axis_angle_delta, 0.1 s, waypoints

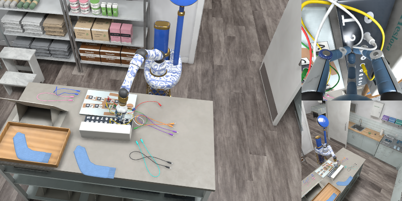R 628 -243 66, 21 -11 -97, 83 -51 24, 8, tips 0 -11 146, 10 7 147, -12 7 147. Base. Camera 1872 105 1796, -64 -6 -76, -11 99 1

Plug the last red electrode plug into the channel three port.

position: -1.4 2.4 -0.1; rotation: 0.99 -0.12 0.04 0.3; gripper: 1.1; thumb: 0.0 -0.4 0.2; index: 0.2 -0.1 0.0; middle: 0.0 0.0 0.0
base: 0.0 0.0 0.0
